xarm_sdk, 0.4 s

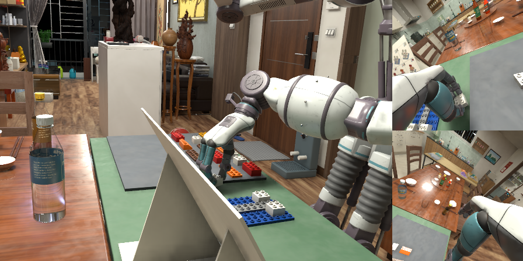R 639 -187 513, 0 0 -100, 100 0 0, 119, tips 21 -14 152, 30 130 154, 6 130 155. L 540 175 38, 2 1 -100, -84 -54 -2, 25, tips 22 -35 153, 33 -81 155, 8 -81 154. Camera 779 1088 398, -19 -95 -25, -98 18 5
right.set_servo_cartesian([639.4, -187.3, 513.4, -179.9, 0.2, 90.0])
right.set_gripper_position(850)
right.move_thumb(21.3, -13.6, 151.9)
right.move_index(30.0, 129.6, 153.6)
right.move_middle(5.7, 130.3, 154.5)
left.set_servo_cartesian([539.8, 174.6, 38.2, -178.6, -0.3, -57.0])
left.set_gripper_position(182)
left.move_thumb(21.6, -35.2, 153.1)
left.move_index(33.1, -81.4, 154.7)
left.move_middle(8.4, -80.8, 154.4)

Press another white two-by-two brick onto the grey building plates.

right.set_servo_cartesian([639.5, -187.4, 513.4, -179.9, 0.2, 90.0])
left.set_servo_cartesian([534.6, 201.2, 81.1, -178.5, 0.0, -60.0])
left.set_gripper_position(78)
left.move_thumb(24.7, -65.0, 143.1)
left.move_index(31.4, -66.7, 150.5)
left.move_middle(7.8, -66.1, 148.5)
